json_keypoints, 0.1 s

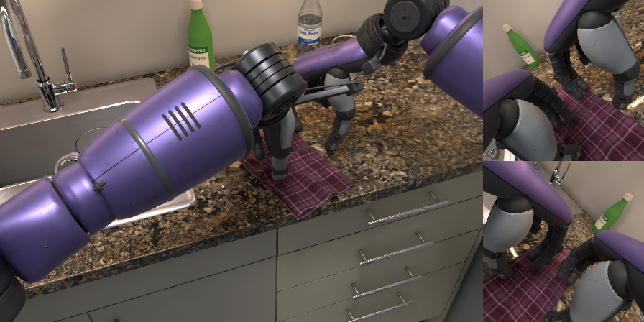R 875 -89 55, -8 8 -99, 80 59 -2, 70, tips 26 34 218, 41 130 219, 11 130 219, -17 70 116, -37 69 104. L 830 12 43, 1 -11 -99, -100 -8 0, 50, tips 26 -44 218, 41 -119 220, 11 -120 219, -17 -71 115, -37 -68 104. Camera 113 202 713, 73 -13 -67, -21 -98 -4
{"right": {"points": [885.3, -99.5, 174.0, 839.0, -116.1, 55.6, 911.3, -62.7, 54.0], "thumb": [26.0, 33.8, 217.6], "index": [41.4, 129.6, 219.1], "middle": [11.1, 130.3, 219.1], "ring": [-17.1, 70.5, 115.8], "little": [-37.3, 68.8, 103.9]}, "left": {"points": [829.1, 25.2, 161.9, 795.1, 9.2, 42.7, 864.8, 14.7, 42.6], "thumb": [26.2, -43.5, 217.8], "index": [41.1, -119.4, 219.8], "middle": [11.3, -120.1, 219.2], "ring": [-17.2, -70.6, 115.3], "little": [-37.2, -68.2, 104.1]}}

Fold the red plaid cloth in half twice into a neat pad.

{"right": {"points": [884.6, -96.7, 173.7, 839.4, -113.5, 55.0, 911.0, -59.6, 54.0], "thumb": [25.8, 33.7, 217.6], "index": [41.3, 129.6, 219.1], "middle": [11.1, 129.7, 219.0], "ring": [-17.2, 69.9, 115.4], "little": [-36.8, 68.9, 103.9]}, "left": {"points": [830.2, 27.3, 162.8, 791.0, 10.9, 43.6, 871.0, 17.2, 43.4], "thumb": [26.2, -36.5, 217.8], "index": [41.1, -127.4, 219.8], "middle": [11.3, -128.1, 219.2], "ring": [-17.3, -70.7, 115.4], "little": [-37.4, -67.9, 104.1]}}
